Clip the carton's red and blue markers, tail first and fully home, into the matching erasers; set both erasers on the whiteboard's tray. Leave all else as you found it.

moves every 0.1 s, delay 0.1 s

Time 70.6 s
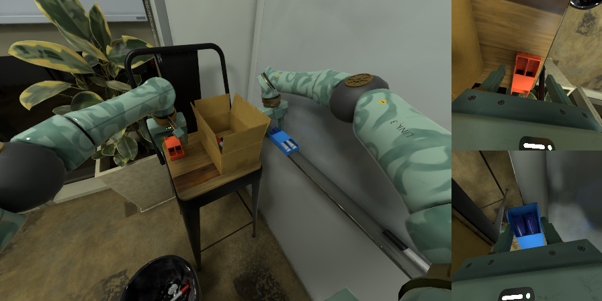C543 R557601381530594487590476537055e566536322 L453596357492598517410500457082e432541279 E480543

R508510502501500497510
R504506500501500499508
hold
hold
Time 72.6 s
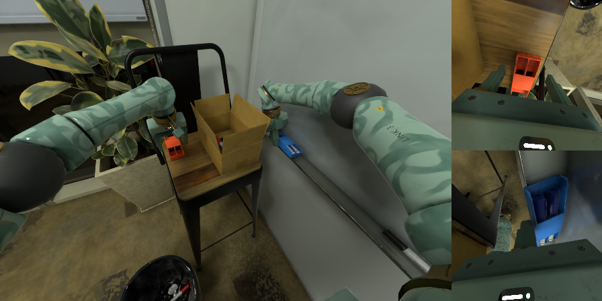C543 R557608372527593474591484538000e570538322 L453596357492598517410500457082e432541279 E479543

hold
R501499499
R503500500501500499500
R505500501502500498500
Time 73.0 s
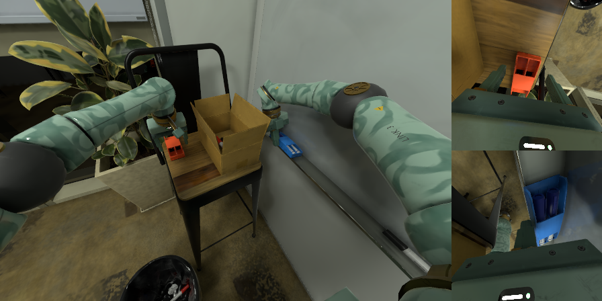C543 R557608372528593474591483537000e570538322 L453596357492598517410500457082e432541279 E480543

R505500501501500497500
R505500502501500497500
R505500502501500497500
R507500502502500497500
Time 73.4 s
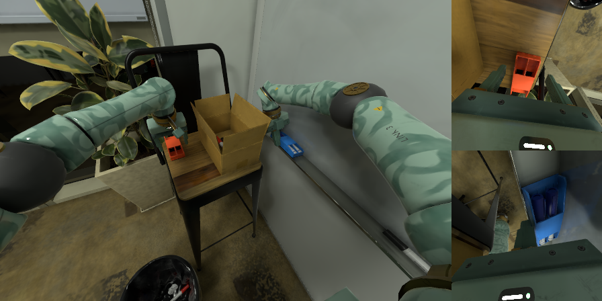C543 R559608373531592476591480537000e570538322 L453596357492598517410500457082e433541279 E480543

R507499502502500497500
R506499502
R500499499500500501500
hold
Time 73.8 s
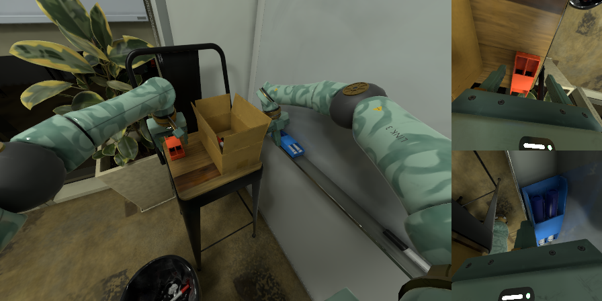C543 R559608373532592476590478537000e570538322 L453596357492598517410500457082e433541279 E480543

hold
hold
hold
hold
R496482498499500504500
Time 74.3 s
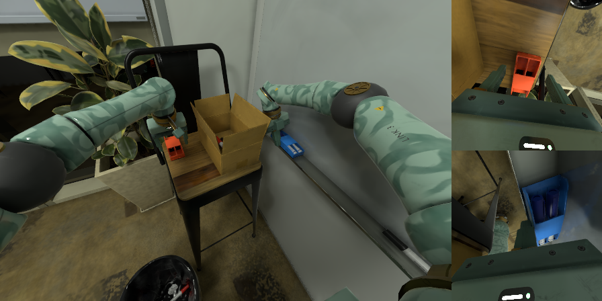C543 R559608372531592476590479537000e570538322 L453596357492598517410500457082e433541279 E479543

R491468496497500507500
R492474496
hold
hold
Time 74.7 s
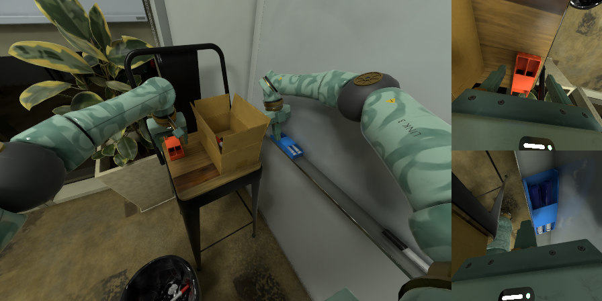C543 R556599372525593474592485537000e571533322 L453596357492598517410500457082e432541279 E479543

hold
R499474498
R497449498
R496438497
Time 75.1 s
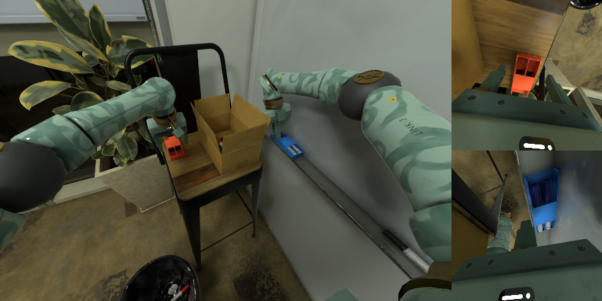C543 R556592371526593474592485538000e571527320 L453596357492598517410500457082e432541279 E479543

R496440497
R494443498
R490447497500500501500
R477459495503500504500
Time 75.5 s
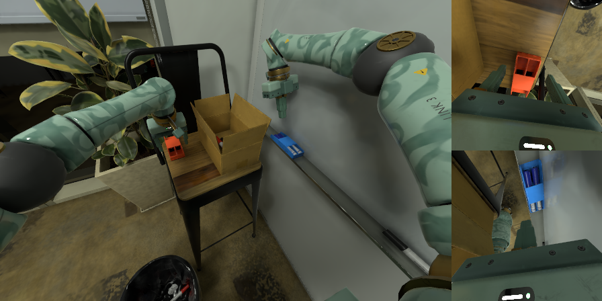C543 R553567371525593474592486537000e566514317 L453596357492598517410500457082e432541279 E479543

R464474493506499507500
R452488492509498509500
R443496492511499510500
R440497492511500511500
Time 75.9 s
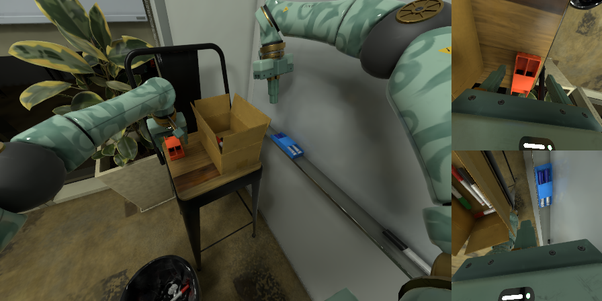C543 R536558368515598484592492538000e567510316 L453596357492598517410500457082e432541279 E479543

R440497494511499512500
R442497503513497512500
R445497514515495512511
R450500525517492511500
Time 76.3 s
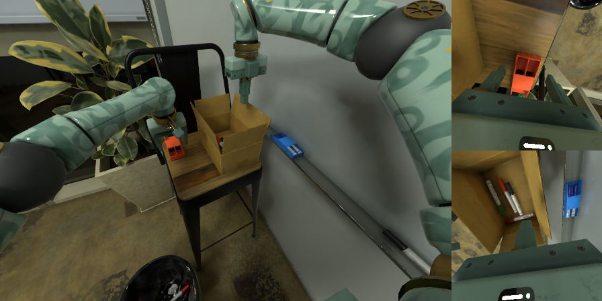C543 R511557368500600503592499540000e562512317 L453596357492598517410500457082e432541279 E479543

R457506531518491510524
R468519527515492508500
R479531518510495506500
R490543510505497504500
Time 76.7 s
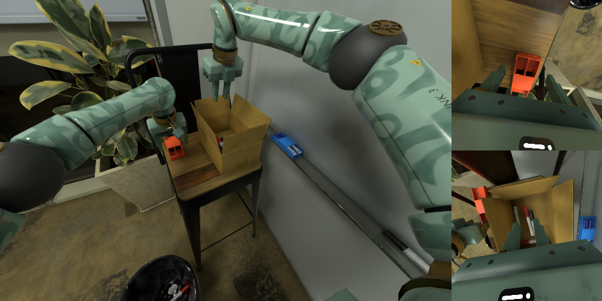C543 R495562379486596523586500551027e556519319 L453596357492598517410500457082e433541279 E480543

R497550504502499502500
R500552501
R500551500
R500548499
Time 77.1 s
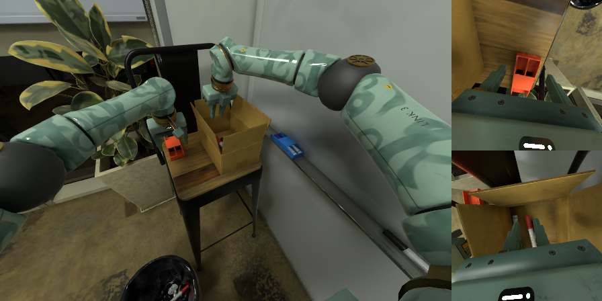C543 R493583381484595526585501552027e558531322 L453596357492598517410500457082e432541279 E479543

R500543499
R500526499
hold
R500499499
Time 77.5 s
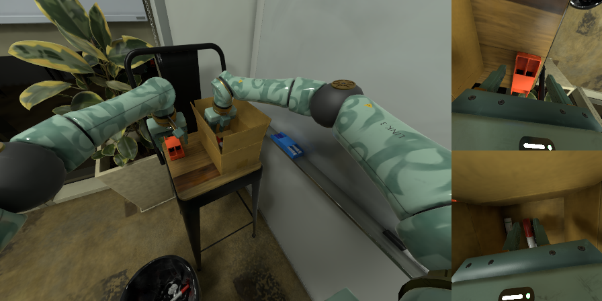C543 R493598381484595526586501552027e559537322 L453596357492598517410500457082e432541279 E479543

hold
R500501500 L500501500
R499507500501500501500 L500507500
R497513500503500501500 L500514500
